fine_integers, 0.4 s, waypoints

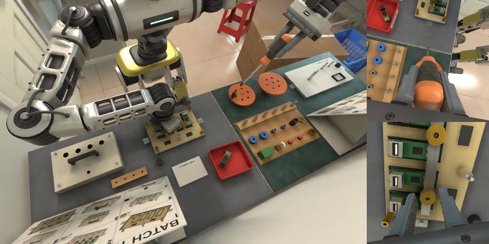R 329 -109 843, 0 0 -100, 97 26 -1, 32. L 350 271 1086, -4 -49 -87, -100 8 0, 29. Base. Camera 606 -212 1451, -40 26 -88, 48 88 5
32931,-10853,84286,-19090,-24921,79,3246,35036,27139,108566,18413,-19985,4875,2878,0,0,0

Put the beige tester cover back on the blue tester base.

32892,-10945,86996,-19062,-24926,106,3246,35034,27131,108605,18408,-19985,4883,130,-15,11,1
